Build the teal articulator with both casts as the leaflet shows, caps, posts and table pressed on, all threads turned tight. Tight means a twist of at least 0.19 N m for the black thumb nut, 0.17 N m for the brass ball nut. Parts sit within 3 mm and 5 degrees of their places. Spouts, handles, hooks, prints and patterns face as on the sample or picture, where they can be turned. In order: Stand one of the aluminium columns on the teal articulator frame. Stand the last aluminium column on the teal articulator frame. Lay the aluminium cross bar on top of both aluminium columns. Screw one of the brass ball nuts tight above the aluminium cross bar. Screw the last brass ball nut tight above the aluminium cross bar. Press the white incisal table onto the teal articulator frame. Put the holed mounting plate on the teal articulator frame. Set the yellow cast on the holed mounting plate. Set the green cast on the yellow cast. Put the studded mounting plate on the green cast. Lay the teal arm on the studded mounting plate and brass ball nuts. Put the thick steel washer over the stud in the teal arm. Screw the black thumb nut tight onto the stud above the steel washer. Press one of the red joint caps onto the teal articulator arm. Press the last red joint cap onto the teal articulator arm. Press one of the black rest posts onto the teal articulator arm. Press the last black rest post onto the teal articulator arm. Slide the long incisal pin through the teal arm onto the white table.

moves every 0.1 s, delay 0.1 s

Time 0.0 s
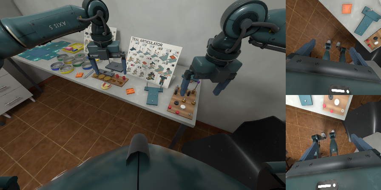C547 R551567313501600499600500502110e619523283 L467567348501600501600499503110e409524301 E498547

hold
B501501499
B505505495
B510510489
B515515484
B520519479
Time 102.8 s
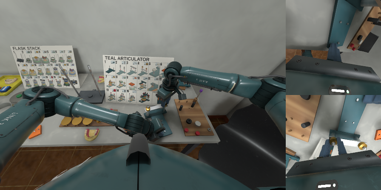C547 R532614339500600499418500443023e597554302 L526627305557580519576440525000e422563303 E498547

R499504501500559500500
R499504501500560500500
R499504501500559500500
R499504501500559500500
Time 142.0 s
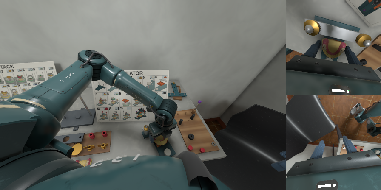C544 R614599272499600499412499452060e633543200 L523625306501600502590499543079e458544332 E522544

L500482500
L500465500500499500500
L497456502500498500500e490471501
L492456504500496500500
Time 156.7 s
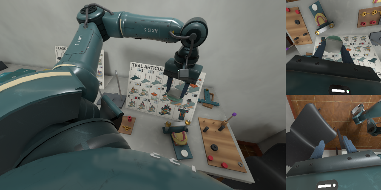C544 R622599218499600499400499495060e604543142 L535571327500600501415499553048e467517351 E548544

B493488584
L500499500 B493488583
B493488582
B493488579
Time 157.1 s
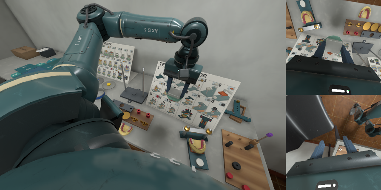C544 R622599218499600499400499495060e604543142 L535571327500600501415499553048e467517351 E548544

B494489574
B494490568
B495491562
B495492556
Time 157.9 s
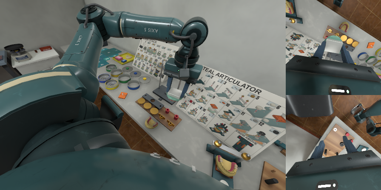C544 R622599218499600499400499495060e606543144 L535571327500600501415499553048e465517350 E548544

L500500500 B499499511
hold
hold
hold
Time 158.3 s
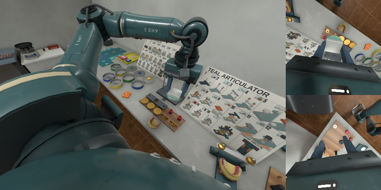C544 R622599218499600499400499495060e606543145 L535571327500600501415499553048e463517350 E548544

hold
E498500
E483500
E455501
E420503
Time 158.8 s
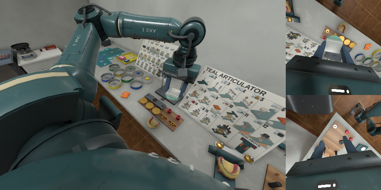C544 R622599222499600499400499492060e609543148 L532571328500600501414499550048e460517348 E546544

E388504
E367505
E360505
E367505
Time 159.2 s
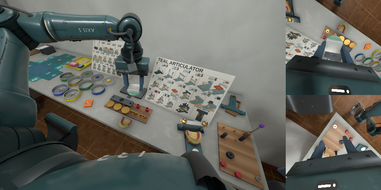C545 R613599276499600499414499449060e634543204 L485571332499600501400499507048e411517318 E520545

E389504
E423503
hold
hold
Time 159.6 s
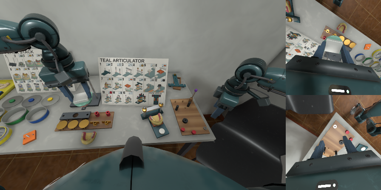C546 R582599320500600499445499417060e631542264 L442571315499600501407499463048e381517270 E494546

hold
hold
hold
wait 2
L508498501
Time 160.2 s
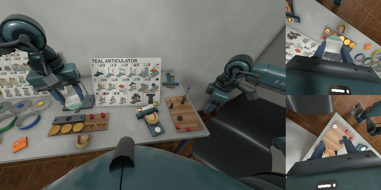C546 R578599323500600499448499415060e630542269 L439571313499600501409499459048e380517266 E492546

L518499503
L531507505
L540518507
L544523508
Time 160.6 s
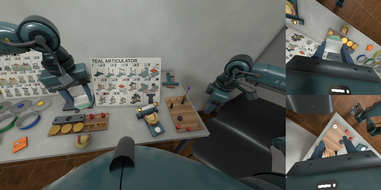C546 R578599323500600499448499415060e630542269 L448572314499600501409499460048e384515271 E492546

L545524508
L545524507e533503531
L545524507e537504530
L545523508501499499500e536507527
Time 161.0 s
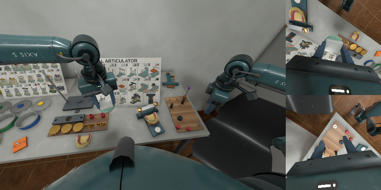C546 R578599323500600499448499415060e630542269 L467583317499600500409499460048e398517285 E492546

L545524508e540510526
L544524508
L544523508
L545523507
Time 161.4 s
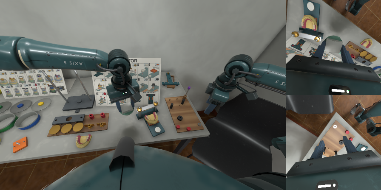C546 R578599323500600499448499415060e630542269 L486593320499600500409500459048e414521297 E492546

L545524507
L545524508
L544524508
L537523506
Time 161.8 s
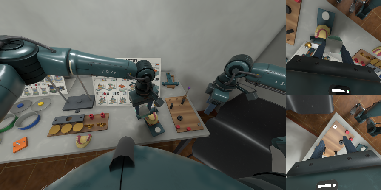C546 R578599323500600499448499415060e630542269 L506603323500600500409500459048e433528303 E492546

L527521505
L515513503
hold
hold
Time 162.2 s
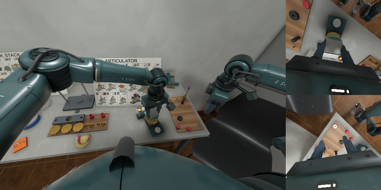C546 R578599323500600499448499415060e630542269 L516610325500600501409500459048e446534304 E492546

hold
hold
L500502500501500500500
L500504501
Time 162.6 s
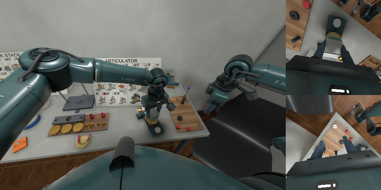C546 R578599323500600499448499415060e630542269 L515610325500600501409500459048e446534304 E492546

L500505500
L500505500
L500504500
hold
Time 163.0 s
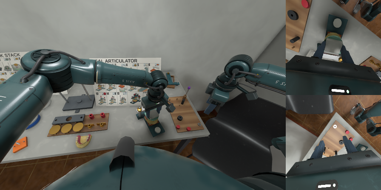C546 R578599323500600499448499415060e630542269 L515612325500600502409501459048e446535304 E492546

hold
L500501500500500500510
hold
hold
hold
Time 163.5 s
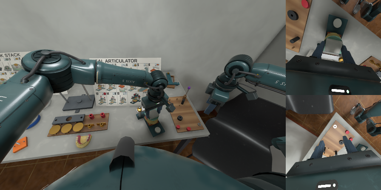C546 R578599323500600499448499415060e630542269 L515612325500600501409501459058e446535304 E492546

L499494500
L497482500
L485479497500499500504
L467488493500498500500
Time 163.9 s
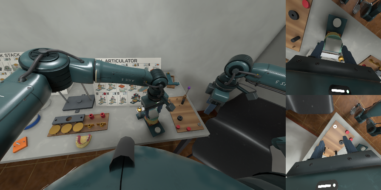C546 R578599323500600499448499415060e630542269 L515609325500600501409501459058e445534304 E492546

L451499491500498500500
L445504490500498500500
L444504489499497500500
L444504489499497500500e449492483
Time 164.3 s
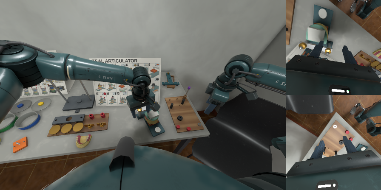C546 R578599323500600499448499415060e630542269 L497607322500600502410501456062e427530302 E492546

L444505489499497500500
L444505489
L444504489500498500500
L444504489500497500500
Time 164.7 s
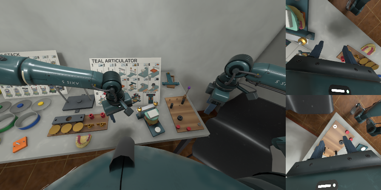C546 R578598323500600499448499415060e630542269 L474609317500600501412501453062e406528294 E492546

L444505489499497501500
L445505489499498501500
L445504489500498500500e463500459
L444504489500497500500e467501457
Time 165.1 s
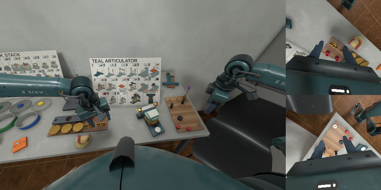C546 R578598323500600499448499415060e630542269 L450611313500600501414501449062e387529279 E492546

L444505489500497500500e470503455
L445505490499497501500
L445504490500498501500
L445504490500498500500
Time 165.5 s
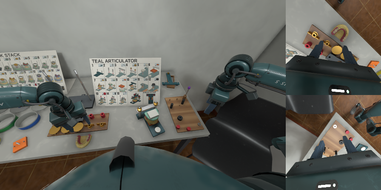C546 R578599323500600499448499415060e630542269 L426613309500600501416501446062e374530261 E492546

L444505489500497500500e484514453
L443505490
L444505490500498501500
L444504490500497501500
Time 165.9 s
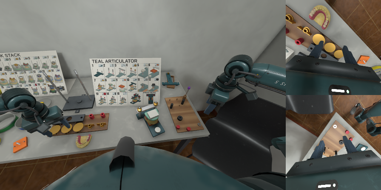C546 R578599323500600499448499415060e630542269 L402615304500600501418501443062e368535241 E492546

L445505490500497500500
L444505490500497500500
L444505490
L444504490500498501500
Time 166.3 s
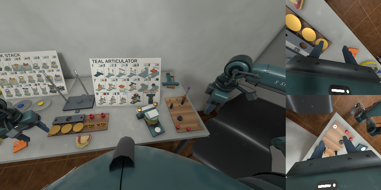C546 R578599323500600499448499415060e630542269 L379617300500600501420501440062e366538229 E492546

L447506491500497501500
L452509492
L466515494500499500500
L485523497
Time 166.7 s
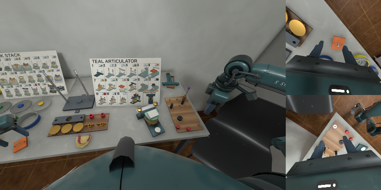C546 R578599323500600499448499415060e630542269 L356620296500600501422501437062e366539225 E492546

L497522500
L501513500
L500503500500499501500
hold
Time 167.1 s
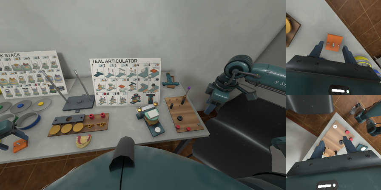C546 R578599323500600499448499415060e630542269 L352627296500600501422501437062e366540228 E492546

hold
hold
L501506500
L501511500
L501512500
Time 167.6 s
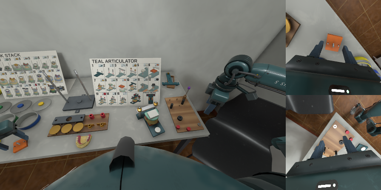C546 R578599323500600499448499415060e630542269 L352628296499600501423500437062e366540229 E492546

L500509500
L500505500
hold
hold
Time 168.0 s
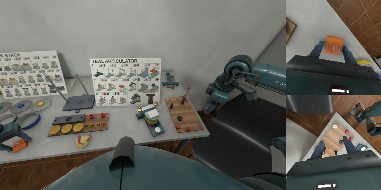C546 R578599323500600499448499415060e630542269 L353632296499600501423500437062e366540230 E492546

L500500500500500500460
L500500500500500500460
L500500500500500500460
L500500500500500500460
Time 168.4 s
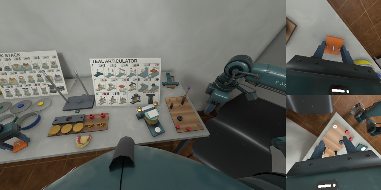C546 R578599323500600499448499415060e630542269 L353632296499600501423500437048e366540230 E492546

L500496500500500500490
L500478500500501500490
L503460501500502500490
L519462504500506500500
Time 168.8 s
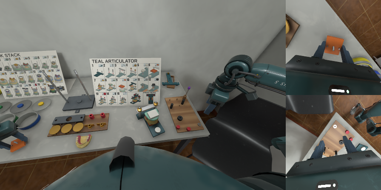C546 R578599323500600499448499415060e630542269 L353626296499600501422500437048e366540229 E492546

L536476507500511500500
L548488509499515500500
L554493510499517499500
L556495510500518499500
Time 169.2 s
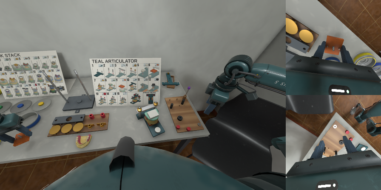C546 R578599323500600499448499415060e630542269 L368616298499600501413499451048e366539225 E492546

L555496510500518499500
Re501500500 L555495510500518500500e501495524
L555495510500518500500e503493529
L554494511500518499500e504493531
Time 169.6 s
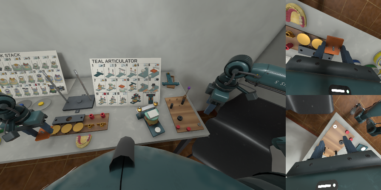C546 R578599323500600499448499415060e630542269 L392615303499600501403499476048e366538233 E492546

L555495510500518499500e506494535
L555496510500518499500e510494540
L555496510500518500500
L555495510500518500500
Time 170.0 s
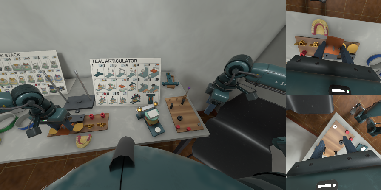C546 R578599323500600499448499415060e630542269 L415612307500600501400500502048e369535248 E492546

L554495510500518499500
L554495511500518499500
L555495511500518499500e528493545
L554495511500517500500
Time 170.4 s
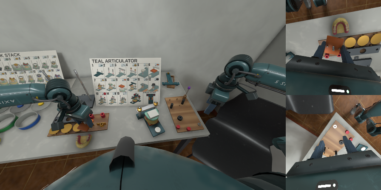C546 R578599323500600499448499415060e630542269 L438610311500600500404500528048e378533267 E492546

L554495510500518500500
L554495510500518500500
L554495511501518499500
L554495511501518499500
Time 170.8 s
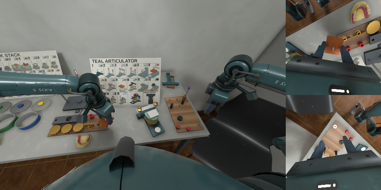C546 R578599323500600499448499415060e630542269 L461608315500600500414500552048e393532285 E492546

L555495511500518499500e546498529
L554495511500517500500
L555495511500518500500
L555495511500518500500
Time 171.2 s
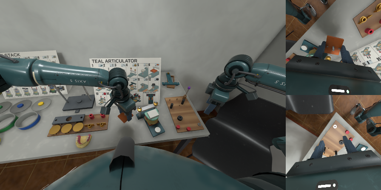C546 R578599323500600499448499415060e630542269 L485606320500600500431500572048e412531297 E492546

L555495511500518499500
L554495511501518499500
L552497510501517499500
L537505507501511500500
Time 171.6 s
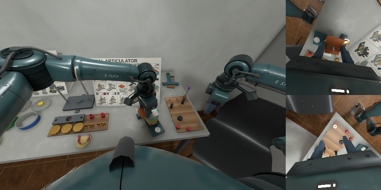C546 R578599323500600499448499415060e630542269 L508604324501600500452500588048e433533304 E492546

L519512504500506500500
L506511502
hold
hold
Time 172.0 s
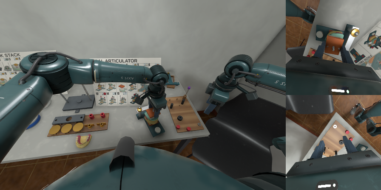C546 R578599323500600499448499415060e630542269 L516608325501600500460500591048e444537304 E492546

hold
L499501501
L499504501
L499505500
L500505500
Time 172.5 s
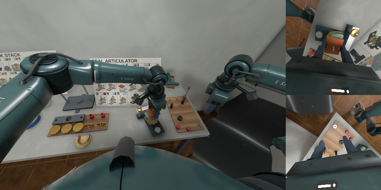C546 R578599323500600499448499415060e630542269 L515609325501600500459500591048e444537304 E492546

L500505500
L500505500
hold
hold
hold
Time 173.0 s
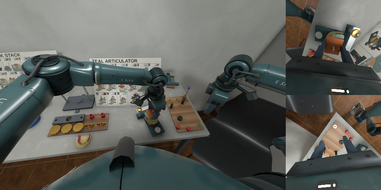C546 R578599323500600499448499415060e630542269 L515610325501600500459500591048e444538305 E492546

L500506500
L500509500
L499512499
L499513500
L499513500500500501500
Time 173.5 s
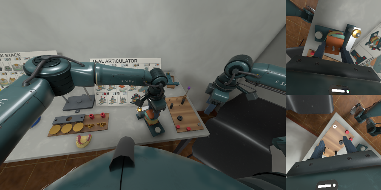C546 R578599323500600499448499415060e630542270 L516611326501600501459500591048e445539305 E492546

hold
hold
L499507500
L499501500
L500500500
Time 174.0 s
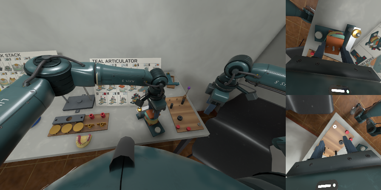C546 R578599323500600499448499415060e630542270 L516611326500600501459500591048e445539305 E492546

L500500500500500500510
L500500500
hold
hold
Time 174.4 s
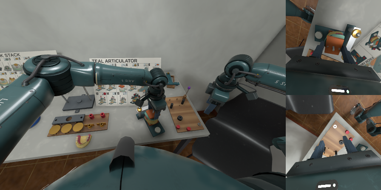C546 R578599323500600499448499415060e630542269 L516611325501600501459500591058e445538304 E492546

R501500501500501500500 L499498500
R507499504500508500500 L498491499
R514498508500516500500 L493483498500502500500
R518497510500519500500 L478483495500507500500
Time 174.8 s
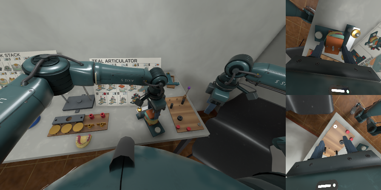C546 R579598324500600499444499417060e630542269 L515609325500600500459500591058e444538304 E492546

R518496510500519500500 L463489490500513500500
R518496511500520500500 L453493487500516500500
R518496511500520500500 L451493487500516500500
R519497510500520500500 L450493487499516501500e452488486
